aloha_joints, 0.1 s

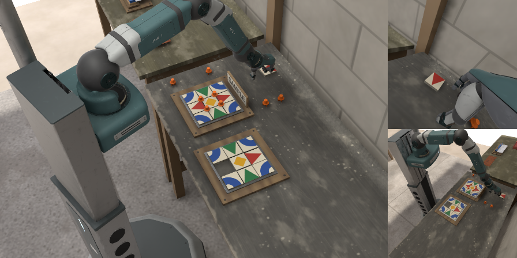R joints 2 75 77 -12 17, 724 -4 65, 7 17 -98, 96 -27 2, 44, tips 15 7 124, 15 87 125, 6 44 74. Torso joints 846. Base. Camera -341 -928 1340, 40 53 -75, 74 -67 -7
[0.042, 1.312, 1.343, -0.202, 0.288, 0.46, 0.015, 0.007, 0.124, 0.015, 0.087, 0.125, 0.006, 0.044, 0.074, 0.846, 0.000, 0.000, 0.000]

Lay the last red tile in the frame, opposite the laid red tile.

[0.019, 1.425, 1.075, -0.049, 0.355, 0.46, 0.015, 0.006, 0.124, 0.015, 0.087, 0.125, 0.006, 0.044, 0.074, 0.846, 0.000, 0.000, 0.000]
